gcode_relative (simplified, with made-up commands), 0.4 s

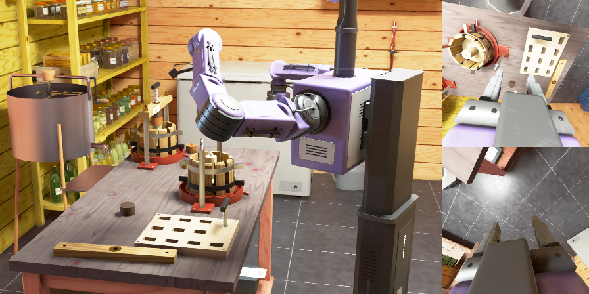R 579 -559 92, 0 0 -100, 96 -27 0, 70. L 330 300 302, 0 0 -100, -37 93 0, 52. Base. Camera -650 1629 712, 55 -79 -28, -82 -57 0

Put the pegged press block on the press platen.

T1 G91 G1 X1.6 Y1.0 Z0.8
T2 G91 G1 X-0.4 Y1.2 Z0.1 A0.1 B0.0 C0.5 S52.0
M100 (base) 0.0 0.0 12.8
